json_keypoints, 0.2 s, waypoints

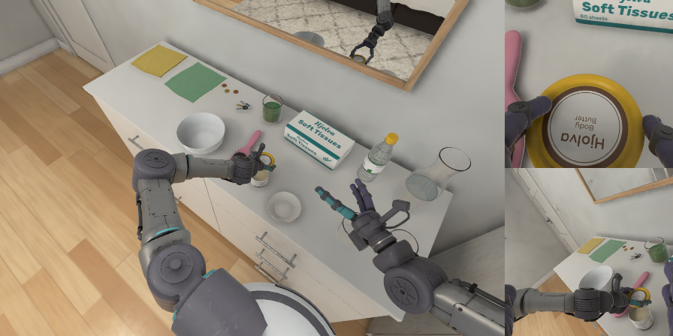R 297 55 388, 45 89 -7, 79 -43 -43, 83, tips 0 -50 96, 8 49 97, -8 49 97. L 431 306 96, 74 8 -67, 4 -100 -8, 59, tips 0 37 96, 8 -27 97, -8 -40 96. Camera 35 44 782, 43 34 -84, 62 -78 0
{"right": {"points": [243.1, -51.8, 396.2, 256.3, 77.4, 410.2, 337.8, 32.7, 365.4], "thumb": [0.0, -49.8, 96.1], "index": [7.6, 49.0, 96.9], "middle": [-7.6, 49.0, 96.9]}, "left": {"points": [341.9, 296.3, 176.0, 432.4, 266.8, 92.9, 429.5, 345.7, 99.5], "thumb": [0.0, 36.9, 96.0], "index": [7.6, -27.1, 97.1], "middle": [-7.6, -40.2, 96.3]}}

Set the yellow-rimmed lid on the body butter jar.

{"right": {"points": [243.1, -51.9, 396.2, 256.3, 77.3, 410.2, 337.8, 32.6, 365.4]}, "left": {"points": [328.4, 290.1, 162.8, 419.4, 270.4, 80.3, 416.9, 335.4, 88.1], "thumb": [0.0, 32.5, 96.0], "index": [7.6, -30.7, 97.1], "middle": [-7.6, -29.7, 97.3]}}
